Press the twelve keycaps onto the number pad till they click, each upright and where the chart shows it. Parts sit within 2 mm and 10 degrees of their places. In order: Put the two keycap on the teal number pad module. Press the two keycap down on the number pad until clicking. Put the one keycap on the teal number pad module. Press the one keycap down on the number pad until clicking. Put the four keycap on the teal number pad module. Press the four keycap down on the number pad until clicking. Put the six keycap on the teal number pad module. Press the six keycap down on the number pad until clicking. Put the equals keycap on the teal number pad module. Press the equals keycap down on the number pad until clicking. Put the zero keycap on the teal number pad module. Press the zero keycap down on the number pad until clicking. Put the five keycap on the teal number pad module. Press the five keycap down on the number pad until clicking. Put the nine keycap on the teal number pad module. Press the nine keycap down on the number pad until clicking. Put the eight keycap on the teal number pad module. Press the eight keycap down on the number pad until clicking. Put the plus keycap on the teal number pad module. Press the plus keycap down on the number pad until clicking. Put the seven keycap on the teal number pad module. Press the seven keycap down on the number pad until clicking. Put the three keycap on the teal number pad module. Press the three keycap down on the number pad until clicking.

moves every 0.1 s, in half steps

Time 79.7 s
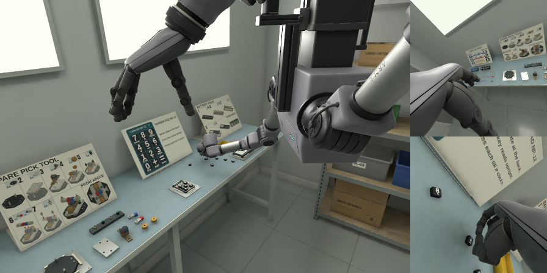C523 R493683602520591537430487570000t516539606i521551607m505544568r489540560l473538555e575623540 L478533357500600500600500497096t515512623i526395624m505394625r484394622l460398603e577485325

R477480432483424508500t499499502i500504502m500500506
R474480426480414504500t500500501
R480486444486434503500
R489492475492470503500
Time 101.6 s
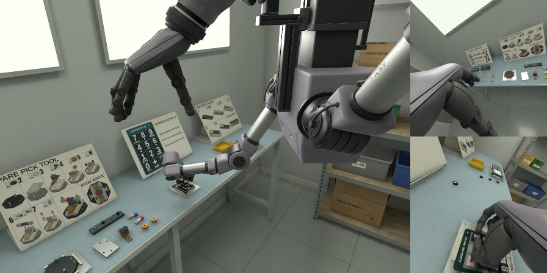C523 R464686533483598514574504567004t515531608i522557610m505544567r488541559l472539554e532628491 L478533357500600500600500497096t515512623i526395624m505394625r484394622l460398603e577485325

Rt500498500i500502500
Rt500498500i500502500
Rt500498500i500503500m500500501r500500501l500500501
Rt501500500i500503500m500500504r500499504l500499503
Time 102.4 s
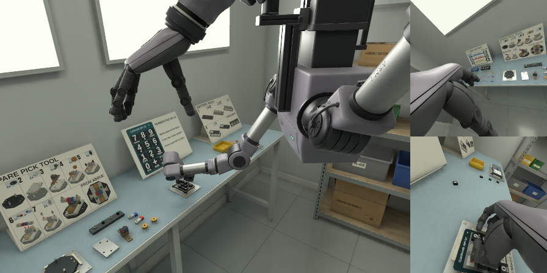C523 R464685533483598514574504567007t515530608i522562610m505543573r489540565l473538559e532628491 L478533357500600500600500497096t515512623i526395624m505394625r484394622l460398603e577485325

R503484506509502505500
R505490510517502508500
R507498511521504510500
R509502513523504512500
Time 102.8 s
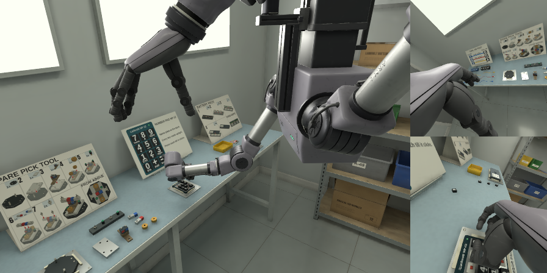C523 R465683535478595524575500566010t515528608i522564610m505543574r489540566l473538559e535629490 L478533357500600500600500497096t515512623i526395624m505394625r484394622l460398603e577485325

R507502511519504510500
R505506510513502507500
R501510506506502503500
R500514502
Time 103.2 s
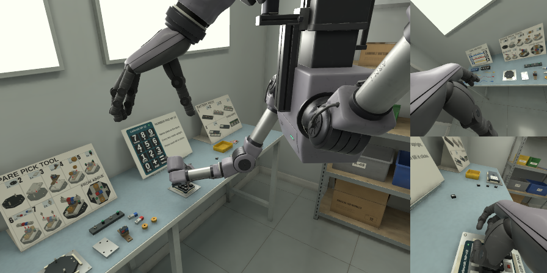C523 R466684538474591534576498564010t515528608i522564610m505543574r489540566l473538559e537631489 L478533357500600500600500497096t515512623i526395624m505394625r484394622l460398603e577485325

R500516500
R502520500
R502520500
Rt499498503
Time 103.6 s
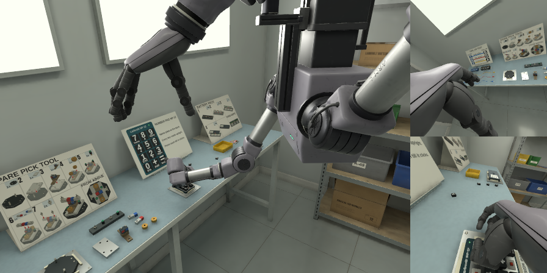C523 R465686538473590534577498564008t516531605i522564610m505543574r489540566l473538559e536630489 L478533357500600500600500497096t515512623i526395624m505394625r484394622l460398603e577485325

R506516501t499497504
Rt499496505
Rt498495505
R506510503t498495506
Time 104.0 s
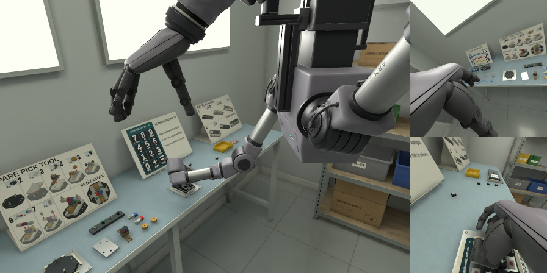C523 R465686537473590533577499564008t517531606i522564610m505543574r489540566l473538559e537630489 L478533357500600500600500497096t515512623i526395624m505394625r484394622l460398603e577485325

R504500502t498494506
R504492502t498494506
R502486502
R501478510502496500500t498496502
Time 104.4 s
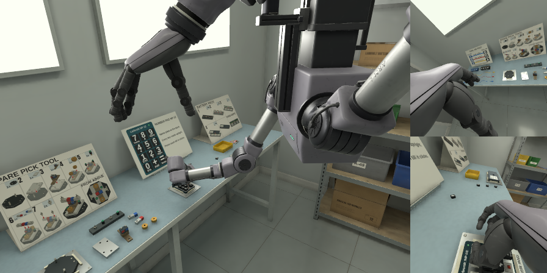C523 R466683538474591533576498565014t515525612i522564610m505543574r489540566l473538559e537631489 L478533357500600500600500497096t515512623i526395624m505394625r484394622l460398603e577485325

R503474524502492500500t500500499
R507478549500482502500t501503497
R510488573499474506500
R513498599499466508500
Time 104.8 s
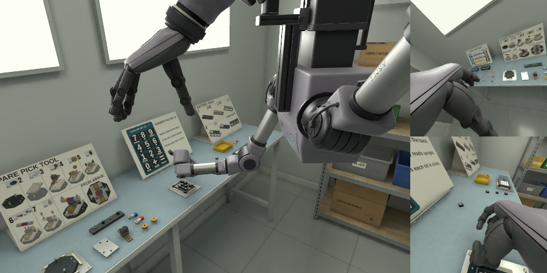C523 R467680550467590529566500575012t515527609i522564610m505543574r489540566l473538559e544633496 L478533357500600500600500497096t515512623i526395624m505394625r484394622l460398603e577485325

R514502611499460508500t500501499
R513506617497458508500
R515510621497456510500
R512514611497460510500
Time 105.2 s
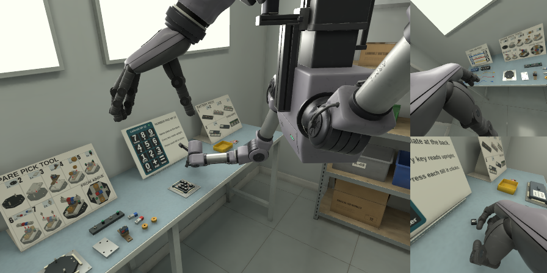C523 R470681574454588515540505591011t515528608i522565610m505543574r489540566l473538559e557633516 L478533357500600500600500497096t515512623i526395624m505394625r484394622l460398603e577485325

R512518595497466508500
R508522572497474506500
R507528549498482504500
R503530526498490502500
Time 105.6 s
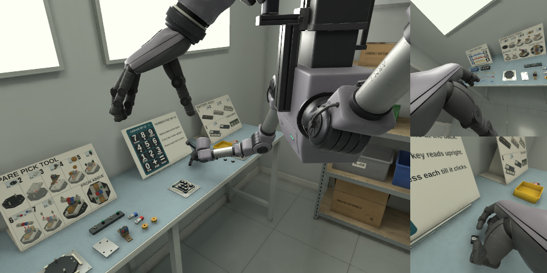C523 R471686587450586506524508597011t515528608i522565610m505543574r489540566l473538559e564629529 L478533357500600500600500497096t515512623i526395624m505394625r484394622l460398603e577485325

R497528508
R492520501
R494516499
R496510498
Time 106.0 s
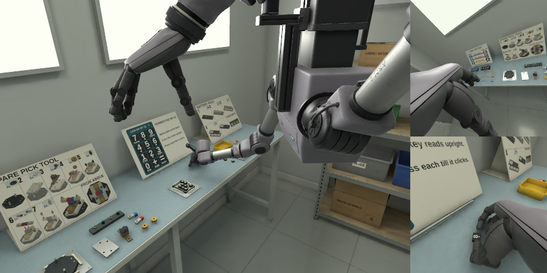C523 R470690588449586505523508597011t515528608i522565610m505543574r489540566l473538559e562629528 L478533357500600500600500497096t515512623i526395624m505394625r484394622l460398603e577485325

hold
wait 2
Rt500501500i500498500
Rt500504500i499495500
hold
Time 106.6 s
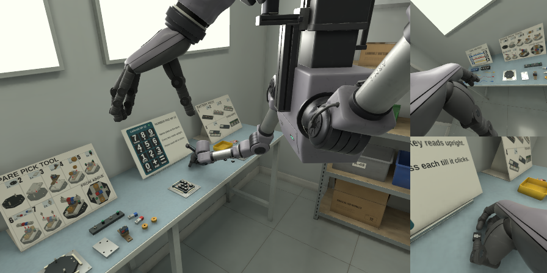C523 R470691588449586505523508597009t515529609i522562610m505543574r489540566l473538559e561629528 L478533357500600500600500497096t515512623i526395624m505394625r484394622l460398603e577485325

Rt500504500i499495500
hold
Rt500498500i500499500
Rt501500498i500498498r500500499l500500499
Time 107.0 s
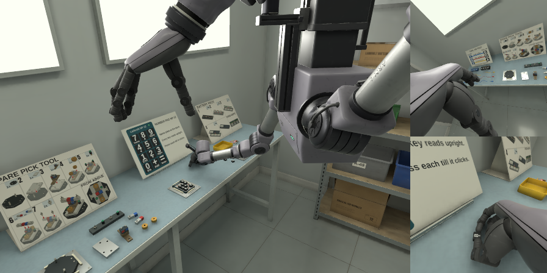C523 R470690588449586505523508597004t515531609i522559610m505543574r489540566l473538559e561629528 L478533357500600500600500497096t515512623i526395624m505394625r484394622l460398603e577485325

Rt501504498i500495497m500500497r500500497l500500497
Rt501505497
Rt501506498i500494498m500500497r500500497l500500498
R500498500m500500497r500500497l500500498
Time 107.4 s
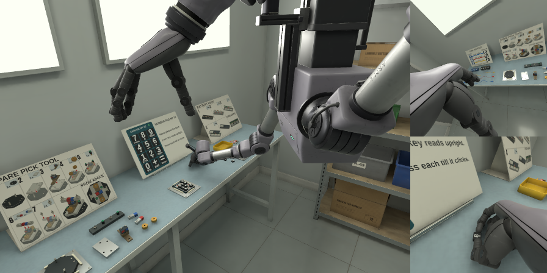C523 R470690588449586505523508597004t516531608i522558609m505543571r489540563l473538557e561629528 L478533357500600500600500497096t515512623i526395624m505394625r484394622l460398603e577485325

R500488500t500504499i500496498m500500497l500500498
R500476496500502500500t500503500i500497499m500500497r500500497l500500498
R498466482500506500500t500503499m500500497r500501498l500501498
R495464458500512498500m500501498
